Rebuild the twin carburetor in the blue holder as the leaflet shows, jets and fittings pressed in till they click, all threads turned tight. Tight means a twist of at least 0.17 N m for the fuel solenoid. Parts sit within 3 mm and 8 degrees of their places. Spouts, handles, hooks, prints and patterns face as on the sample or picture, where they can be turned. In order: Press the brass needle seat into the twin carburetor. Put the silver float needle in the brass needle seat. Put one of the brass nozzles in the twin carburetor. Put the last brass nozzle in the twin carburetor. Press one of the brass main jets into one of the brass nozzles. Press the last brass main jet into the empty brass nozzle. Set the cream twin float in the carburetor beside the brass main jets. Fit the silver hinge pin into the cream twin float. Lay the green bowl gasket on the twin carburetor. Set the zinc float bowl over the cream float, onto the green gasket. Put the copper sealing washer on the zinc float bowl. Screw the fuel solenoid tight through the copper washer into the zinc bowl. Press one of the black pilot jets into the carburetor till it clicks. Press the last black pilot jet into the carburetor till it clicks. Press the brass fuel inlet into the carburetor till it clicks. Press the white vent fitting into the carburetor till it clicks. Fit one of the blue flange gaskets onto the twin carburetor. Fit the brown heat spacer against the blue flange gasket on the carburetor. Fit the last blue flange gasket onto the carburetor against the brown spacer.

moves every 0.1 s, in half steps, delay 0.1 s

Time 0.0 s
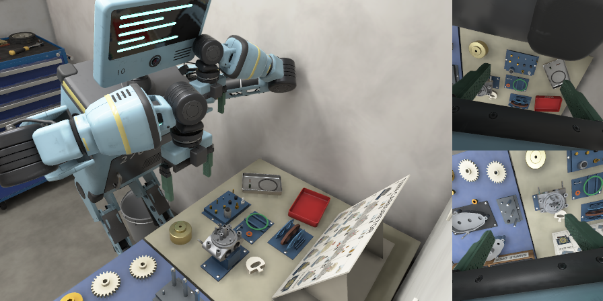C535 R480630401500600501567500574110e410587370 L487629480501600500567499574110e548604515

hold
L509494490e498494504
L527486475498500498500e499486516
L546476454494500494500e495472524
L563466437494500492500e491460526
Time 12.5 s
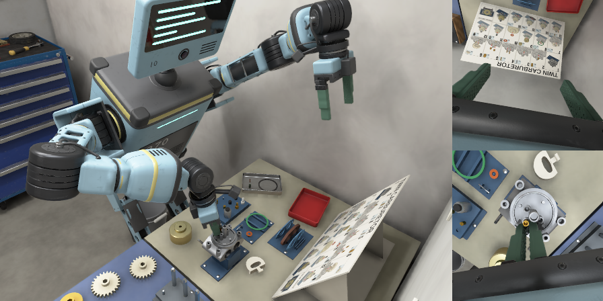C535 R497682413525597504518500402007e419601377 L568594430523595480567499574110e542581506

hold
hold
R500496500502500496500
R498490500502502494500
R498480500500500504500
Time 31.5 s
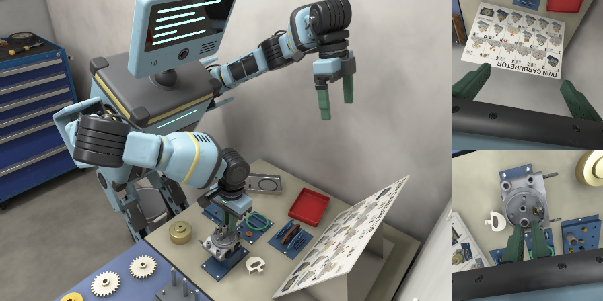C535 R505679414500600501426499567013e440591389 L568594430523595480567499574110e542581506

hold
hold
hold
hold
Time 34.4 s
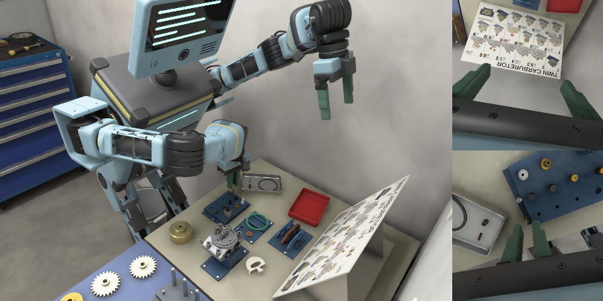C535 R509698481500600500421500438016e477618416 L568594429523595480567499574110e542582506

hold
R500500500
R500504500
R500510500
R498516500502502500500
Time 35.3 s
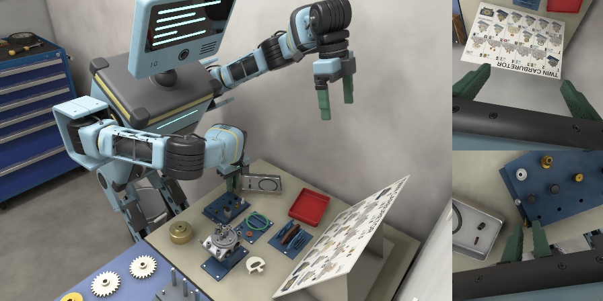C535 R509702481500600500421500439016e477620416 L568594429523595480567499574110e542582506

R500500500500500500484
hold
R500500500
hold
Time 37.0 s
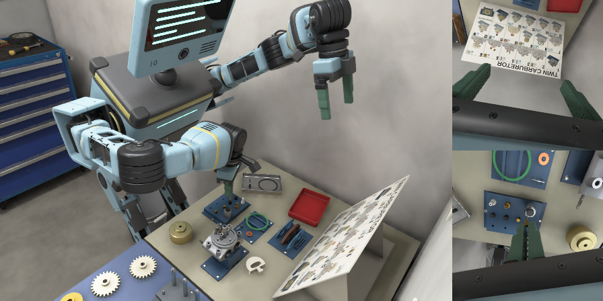C535 R505679448500600501475501403004e456609392 L568594430523595480567499574110e542581506

R487458405500444500500
R487456405500444500500
R487458405500444502500
R487460405498444502500
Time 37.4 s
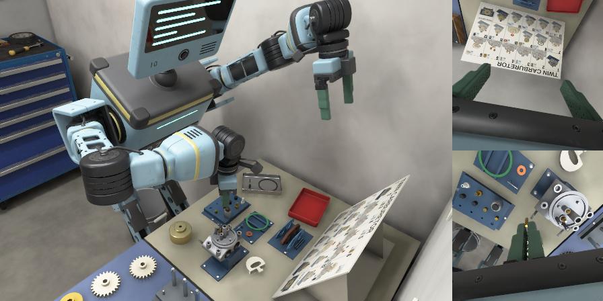C535 R502670427500600502516502401004e441608382 L568594430523595480567499574110e542582506

R487464409498444502500
R488488425500454500500
R491514444500468500500
R496532470500482500500
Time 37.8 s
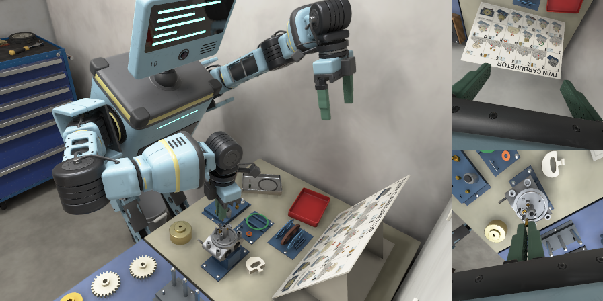C535 R499666409499600501549502413004e430609377 L568594430523595480567499574110e542582506

R499534490e496510496
R500524500
hold
hold
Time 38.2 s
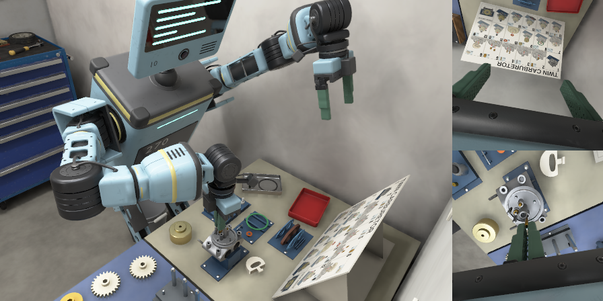C535 R499671407499600501554502416004e429612376 L568594430523595480567499574110e542581506

hold
R500502500
R500506500498500500500
R500510500
R500510502
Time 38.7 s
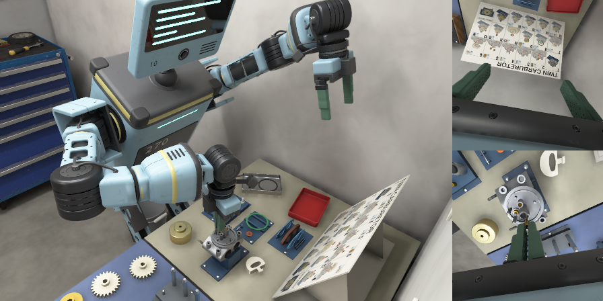C535 R499672407499600501554501416004e429612376 L568594430523595480567499574110e542581506

R500510500
R500510500
R500512500
R500512500
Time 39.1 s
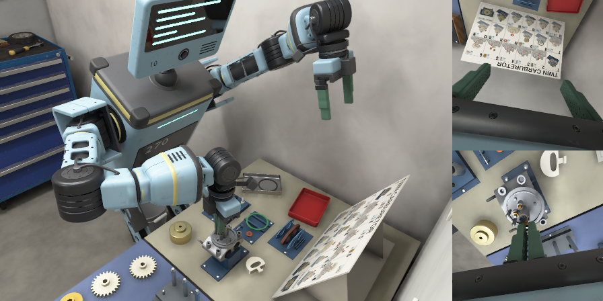C535 R499674407499600501554501416004e429613376 L568594430523595480567499574110e542581506

R500510500
R500510500
R500510500
R500510500
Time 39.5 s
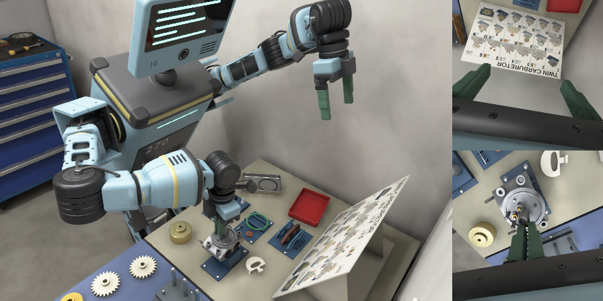C535 R499677407499600500554501416004e429615376 L568594430523595480567499574110e542581506

R500510500
R500512500
R500508500
R500504500
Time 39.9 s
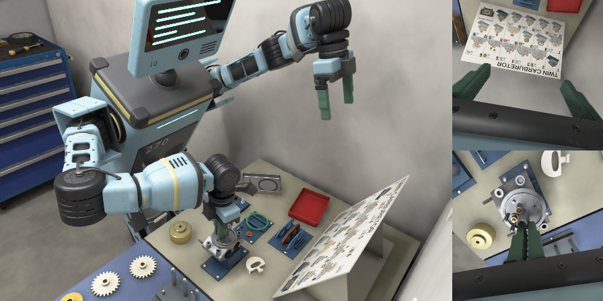C535 R499679407499600501554501416004e429616376 L568594429523595480567499574110e542581506

hold
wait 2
R500500500500500500510
R500500500500500500509
hold
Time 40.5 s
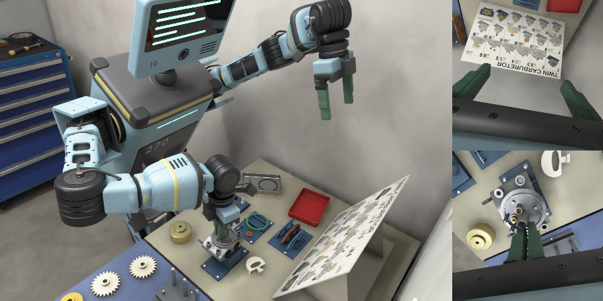C535 R499679407499600500554501416010e429616376 L568594430523595480567499574110e542581506

hold
hold
hold
hold
R500496500
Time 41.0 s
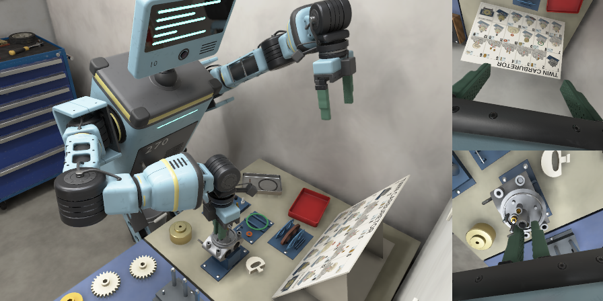C535 R499679407499600500554501416013e429616376 L568594430523595480567499574110e542581506

R500480502
R500462504
R501454514500496500500
R500458532500492500505
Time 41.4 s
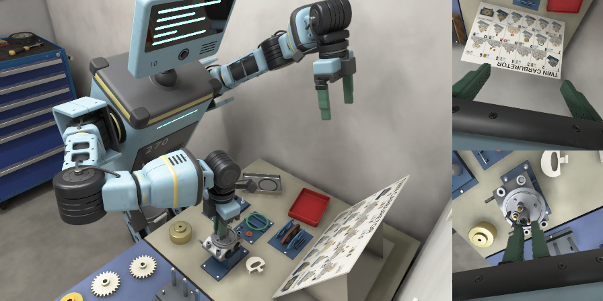C535 R499675407499600500554501416013e429614376 L568594429523595480567499574110e542581506

R497486560500488500500
R494518584500484500500
R495540592500480500500e545506518
R495548590500480500500
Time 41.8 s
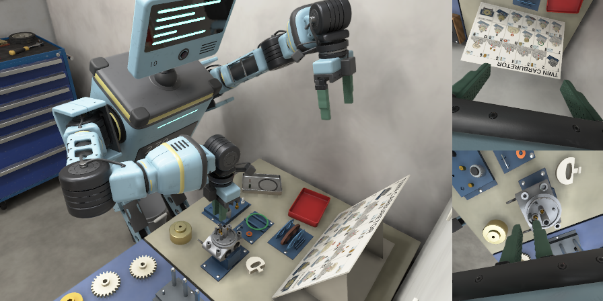C535 R498673422500600500563501422018e436612379 L568594430523595480567499574110e542581506

R494554588500480500500
R494554588500482500500
R494554588500482498500
R494552584500482498500
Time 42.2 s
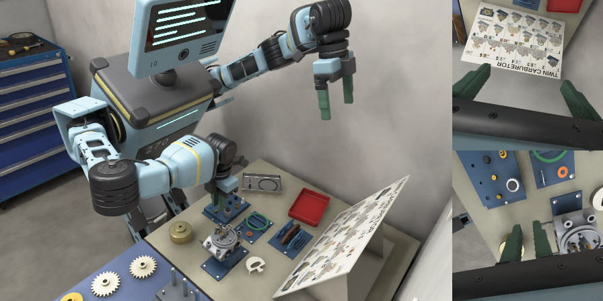C535 R497684441500600500573500432018e449617385 L568594429523595480567499574110e542581506

R495552566500486500500
R496550544500490500500
R499546522e519522513
R500538508e510516507
